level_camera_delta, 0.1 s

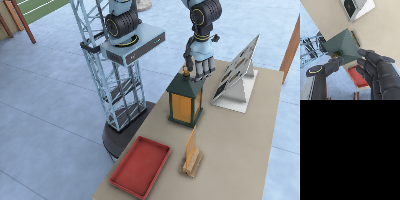R 139 596 799, -8 99 13, 49 15 -86, 40, tips 0 -32 176, 30 30 178, 0 31 179, -30 30 178. Camera 927, -7 68 73, 99 10 0

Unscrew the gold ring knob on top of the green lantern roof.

R504500516500509500499t500501500i500499500m500500500r500500500
